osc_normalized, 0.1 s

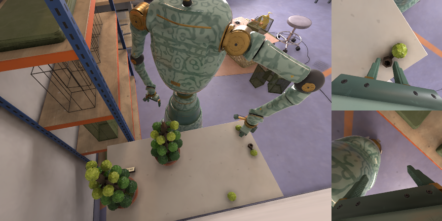R 27 -285 500, 0 1 -100, -1 -100 -1, 110. L 97 459 727, 0 0 -100, -97 24 0, 35. Base. Camera 726 303 1715, -46 -31 -83, -49 87 -5

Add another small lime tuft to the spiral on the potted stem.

[0.000, 0.000, 0.000, 0.000, 0.000, 0.000, -1.00, 0.001, -0.001, -0.010, 0.000, 0.000, 0.000, 0.36, 0.000, 0.000, 0.000]
